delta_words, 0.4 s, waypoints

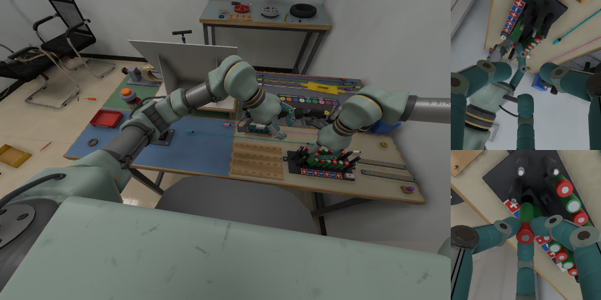R 344 498 280, 0 100 0, 96 0 29, 13, tips 0 -14 147, 12 7 146, -13 7 147. L 190 393 317, 70 71 -10, -54 61 58, 33, tips 0 24 146, 21 -12 146, -22 -13 147. Base. Camera 614, 0 86 51, 100 0 0

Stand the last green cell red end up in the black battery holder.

R down 13 tipaway 0 close 13t499511495i487493493m515490491 L right 0 close 1t500500500i500500500m501500500 B500500500
